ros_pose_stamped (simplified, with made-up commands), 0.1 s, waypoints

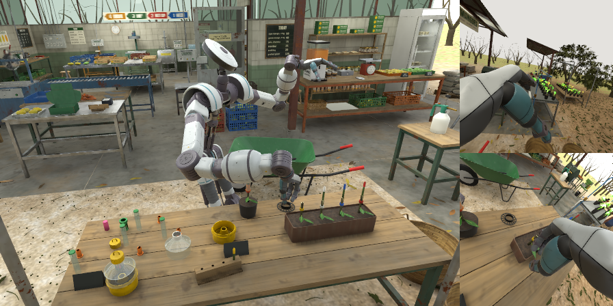R 689 -444 282, -2 -8 -100, 24 97 -8, 23, tips 22 36 154, 34 80 154, 9 80 154. L 590 450 714, 81 -20 -55, -49 -75 -44, 119, tips 21 13 152, 30 -130 154, 6 -130 154. Base. Camera 1054 -1535 1041, -48 77 -42, 85 52 -2
right_pose: {position: {x: 0.6885, y: -0.4440, z: 0.2817}, orientation: {x: -0.123, y: -0.992, z: 0.040, w: 0.005}}
right_gripper: {position: 0.0235}
right_thumb: {thumb_x: 0.0218, thumb_y: 0.0362, thumb_z: 0.1536}
right_index: {index_x: 0.0339, index_y: 0.0799, index_z: 0.1545}
right_middle: {middle_x: 0.0094, middle_y: 0.0802, middle_z: 0.1543}
left_pose: {position: {x: 0.5903, y: 0.4502, z: 0.7141}, orientation: {x: -0.812, y: 0.343, z: -0.467, w: 0.072}}
left_gripper: {position: 0.1190}
left_thumb: {thumb_x: 0.0213, thumb_y: 0.0135, thumb_z: 0.1519}
left_index: {index_x: 0.0300, index_y: -0.1296, index_z: 0.1536}
left_middle: {middle_x: 0.0058, middle_y: -0.1301, middle_z: 0.1545}
base: {forward: 0.0000, left: 0.0000, turn_left: 0.000}

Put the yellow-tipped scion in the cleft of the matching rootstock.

right_pose: {position: {x: 0.6561, y: -0.5101, z: 0.2508}, orientation: {x: -0.126, y: -0.991, z: 0.045, w: 0.008}}
right_gripper: {position: 0.0226}
right_thumb: {thumb_x: 0.0215, thumb_y: 0.0369, thumb_z: 0.1536}
right_index: {index_x: 0.0339, index_y: 0.0808, index_z: 0.1544}
right_middle: {middle_x: 0.0094, middle_y: 0.0809, middle_z: 0.1543}
left_pose: {position: {x: 0.5905, y: 0.4500, z: 0.7130}, orientation: {x: -0.813, y: 0.343, z: -0.466, w: 0.072}}
base: {forward: 0.0002, left: 0.0002, turn_left: 0.000}
